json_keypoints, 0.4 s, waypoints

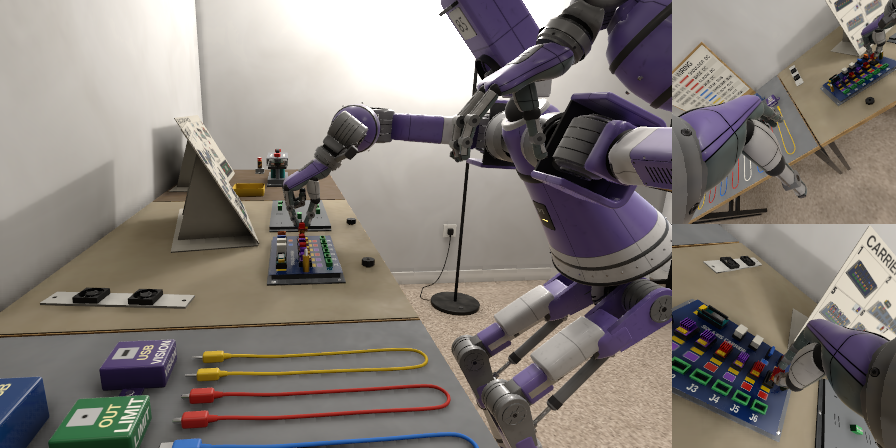R 609 -12 65, 0 0 -100, 100 1 0, 2, tips 15 34 125, 16 56 126, 6 44 63, -10 42 56. L 348 367 259, 0 0 -100, -100 0 0, 96, tips 15 12 123, 21 -106 124, 4 -106 125, -13 -107 122. Base. Camera 633 942 317, -10 -96 -26, -99 10 1
{"right": {"points": [609.0, -12.1, 185.4, 598.1, -11.9, 65.4, 619.8, -11.7, 65.3], "thumb": [15.0, 33.6, 124.7], "index": [15.9, 56.4, 126.2], "middle": [6.3, 44.3, 62.8], "ring": [-9.9, 42.4, 56.4]}, "left": {"points": [348.6, 367.1, 379.2, 290.4, 367.5, 259.3, 406.4, 367.2, 259.1], "thumb": [15.1, 12.3, 123.0], "index": [21.1, -105.7, 124.2], "middle": [3.9, -106.4, 125.1], "ring": [-12.5, -106.9, 121.5]}, "base": [0.0, 0.0, 0.000]}

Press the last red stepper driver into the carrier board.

{"right": {"points": [608.4, -12.7, 179.7, 598.5, -12.3, 59.7, 618.5, -12.1, 59.7], "thumb": [16.8, 46.6, 120.7], "index": [18.8, 42.4, 121.4], "middle": [6.3, 44.3, 62.6], "ring": [-9.8, 41.6, 56.9]}, "left": {"points": [348.7, 367.0, 379.2, 290.5, 367.3, 259.3, 406.5, 367.1, 259.1], "thumb": [15.1, 12.0, 123.1], "middle": [4.0, -106.5, 125.0]}, "base": [0.1, 0.1, 0.000]}
